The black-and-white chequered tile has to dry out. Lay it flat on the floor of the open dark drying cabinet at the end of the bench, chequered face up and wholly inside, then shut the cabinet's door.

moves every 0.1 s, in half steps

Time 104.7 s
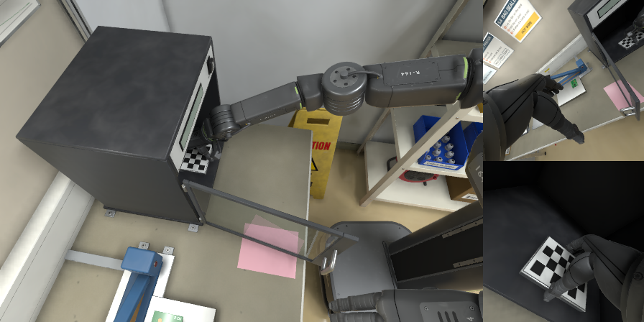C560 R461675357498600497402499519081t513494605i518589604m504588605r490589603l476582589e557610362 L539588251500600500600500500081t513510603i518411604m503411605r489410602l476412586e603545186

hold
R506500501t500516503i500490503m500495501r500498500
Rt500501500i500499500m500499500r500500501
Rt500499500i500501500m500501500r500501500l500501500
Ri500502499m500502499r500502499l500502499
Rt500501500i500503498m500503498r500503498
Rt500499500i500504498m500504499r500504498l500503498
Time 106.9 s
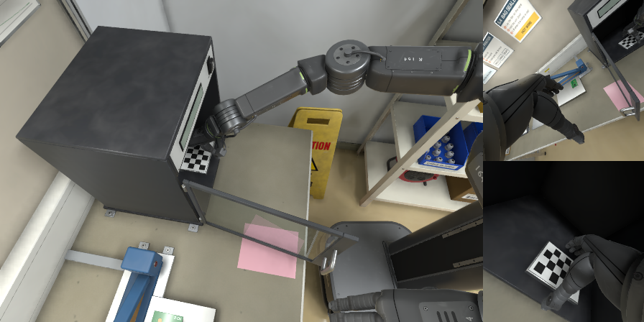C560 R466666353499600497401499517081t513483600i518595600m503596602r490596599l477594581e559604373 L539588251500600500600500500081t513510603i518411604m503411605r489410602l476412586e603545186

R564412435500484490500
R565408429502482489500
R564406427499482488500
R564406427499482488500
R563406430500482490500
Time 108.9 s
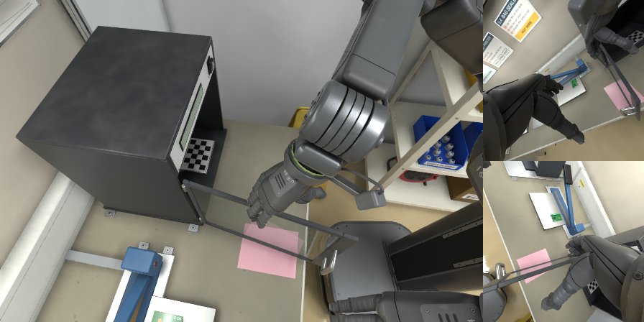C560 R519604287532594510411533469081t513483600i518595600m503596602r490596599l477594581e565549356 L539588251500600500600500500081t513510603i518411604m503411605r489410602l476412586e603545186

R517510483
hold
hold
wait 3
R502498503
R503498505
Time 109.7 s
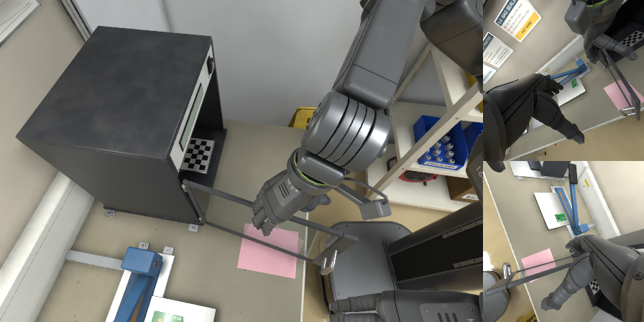C560 R520605285533594510412535468081t513483600i518595600m503596602r490596599l477594581e565550354 L539588251500600500600500500081t513510603i518411604m503411605r489410602l476412586e603545186

hold
R503498505
hold
hold
hold
R514516500502498496500
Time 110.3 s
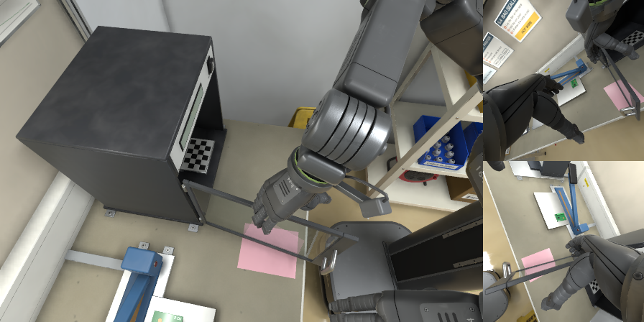C560 R521605286533594510412535468081t513483600i518595600m503596602r490596599l477594581e565550355 L539588251500600500600500500081t513510603i518411604m503411605r489410602l476412586e603545186

R528532497503498490500
R541544503507498485500
R546542516507498483500
R543528543510500486500e505498524
R536512570512504489500l499499501e520478538
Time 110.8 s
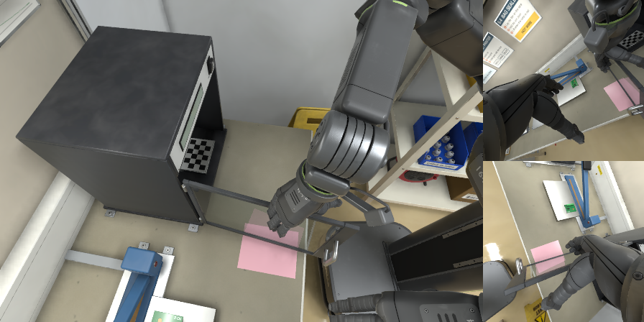C560 R528613288542589515416545469081t513483600i518595600m503596602r490596599l477594581e564552356 L539588251500600500600500500081t513510603i518411604m503411605r489410602l476412586e603545186

R528502593512508496500l499501499e530468552
R522502607513510501500l499499500e532472566
R513506611510512507500e532482573
R502508612511512512500e534488574
R489510611508514514500e535494573
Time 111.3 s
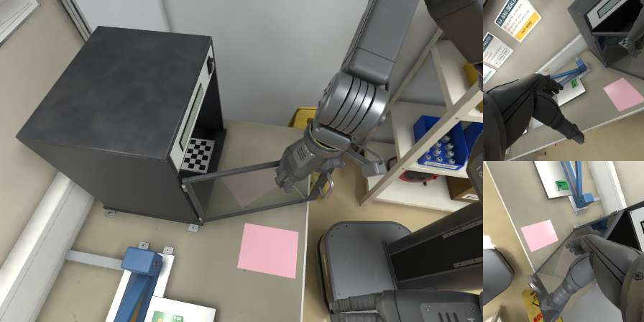C560 R532614310542589519413545479081t513483600i518595600m503596602r490596599l477592583e572546371 L539588251500600500600500500081t513510603i518411604m503411605r489410602l476412586e603545186

R478510610506514518500e532504573
R464510604502516520500e527518572
R455510599501516522500l500502499e522524565
R443510592498516521500e517526554
R433510585498514521500e511526543
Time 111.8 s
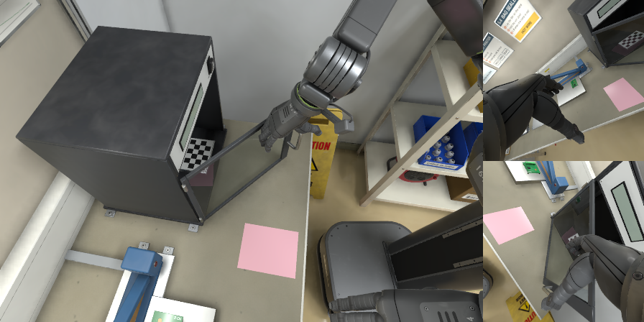C560 R524617333531594516406532491081t513483600i518595600m503596602r490596599l477592583e578549386 L539588251500600500600500500081t513510603i518411604m503411605r489410602l476412586e603545186

R423510575496514522500e501536536
R417512567497512524500e491550531
R418512554496512522500e485548520
R423510543498510521500l499501499
R433508531498508518500
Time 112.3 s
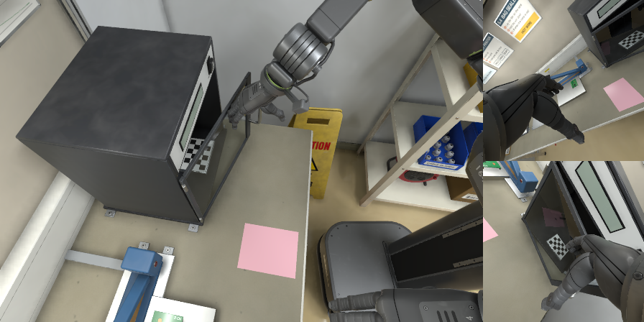C560 R505620347517598511401517499081t513483600i518595600m503596602r490596599l477593582e577558392 L539588251500600500600500500081t513510603i518411604m503411605r489410602l476412586e603545186

R444506521499506516500
R453504514497504512500
R461502511498504511500
R476502507
R490500503
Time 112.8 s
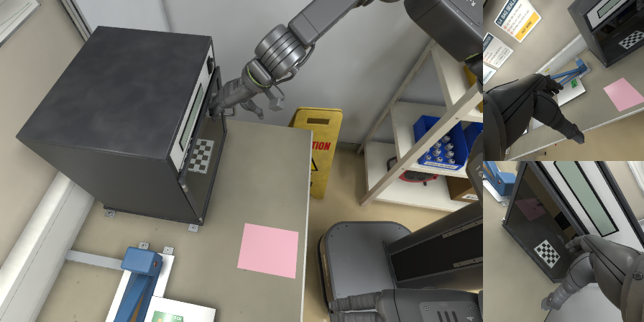C560 R495621351508599510400508503081t513483600i518595600m504596602r490596599l476594581e574561391 L539588251500600500600500500081t513510603i518411604m503411605r489410602l476412586e603545186

hold
hold
Rm499502499
R504498499
R522494496
R543490494m500503499e518500522
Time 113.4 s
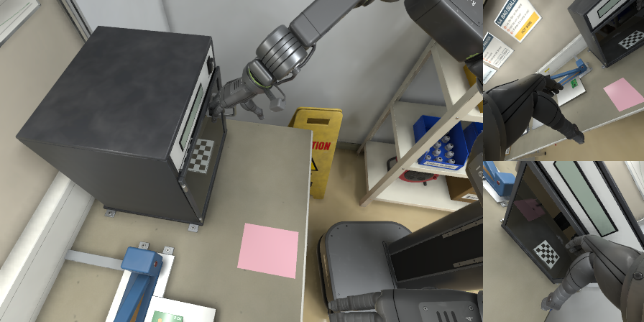C560 R496621351508599510400507503081t513483600i518595600m503596602r490596599l476594581e575561391 L539588251500600500600500500081t513510603i518411604m503411605r489410602l476412586e603545186

R568484488m500501500e527502535
R582480488m501500500
R575482488m500499500
R560486491 L503500500
R535494494
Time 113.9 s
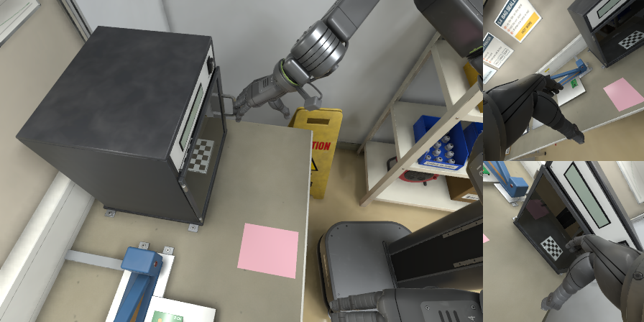C560 R510618348507599510400507503081t513483600i518595600m503596602r490596599l476594581e581560398 L539588251500600500600500500081t513510603i518411604m503411605r489410602l476412586e603545186

R518496497
hold
hold
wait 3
R502500499
R502500496
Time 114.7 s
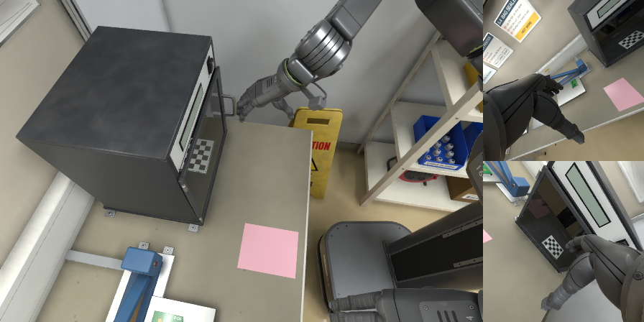C560 R512617348508599510400508503081t513483600i518595600m503596602r490596599l476594581e582560399 L539588251500600500600500500081t513510603i518411604m503411605r489410602l476412586e603545186

hold
hold
R503498500
hold
hold
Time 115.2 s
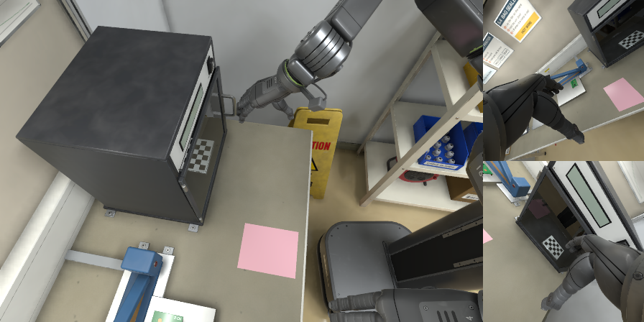C560 R512617347508599510400508503081t513483600i518595600m503596602r490596599l476594581e582560399 L539588251500600500600500500081t513510603i518411604m503411605r489410602l476412586e603545186

hold
hold
hold
hold
hold
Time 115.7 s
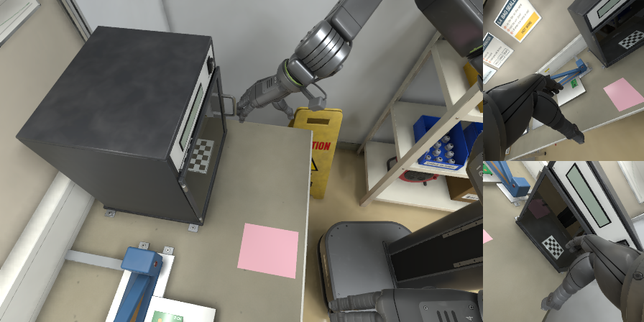C560 R512617348508599510400508503081t513483600i518595600m503596602r490596599l476594581e582560399 L539588251500600500600500500081t513510603i518411604m503411605r489410602l476412586e603545186

done
